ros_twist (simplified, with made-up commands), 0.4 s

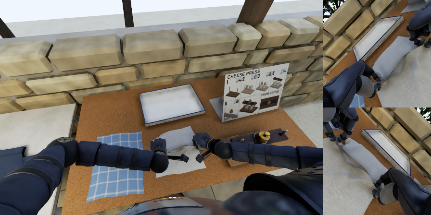R 351 -255 16, -1 0 -100, 97 26 -1, 0, tips 16 40 123, 18 55 123, 6 45 63, -10 43 56, -22 42 51. L 350 -59 42, -1 0 -100, -99 16 1, 0, tips 12 -39 122, 17 -53 124, 6 -45 62, -10 -43 56, -22 -42 51. Base. Camera 122 -14 752, 58 -11 -81, -19 -98 0

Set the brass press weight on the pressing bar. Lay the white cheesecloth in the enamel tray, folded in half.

right_twist: {linear: {x: 0.000, y: 0.002, z: 0.002}, angular: {x: 0.00, y: 0.00, z: 0.00}}
right_gripper: {position: 0.000}
right_thumb: {thumb_x: -0.001, thumb_y: 0.002, thumb_z: -0.002}
right_index: {index_x: 0.000, index_y: 0.000, index_z: 0.000}
right_middle: {middle_x: 0.000, middle_y: 0.000, middle_z: 0.000}
right_ring: {ring_x: 0.000, ring_y: 0.000, ring_z: 0.000}
right_little: {little_x: 0.000, little_y: 0.000, little_z: 0.000}
left_twist: {linear: {x: 0.000, y: 0.000, z: 0.000}, angular: {x: 0.00, y: 0.00, z: 0.00}}
left_gripper: {position: 0.000}
left_thumb: {thumb_x: 0.000, thumb_y: 0.000, thumb_z: 0.000}
left_index: {index_x: 0.000, index_y: 0.000, index_z: 0.000}
left_middle: {middle_x: 0.000, middle_y: 0.000, middle_z: 0.000}
left_ring: {ring_x: 0.000, ring_y: 0.000, ring_z: 0.000}
left_little: {little_x: 0.000, little_y: 0.000, little_z: 0.000}
cmd_vel: {linear: {x: 0.000, y: 0.000}, angular: {z: 0.000}}
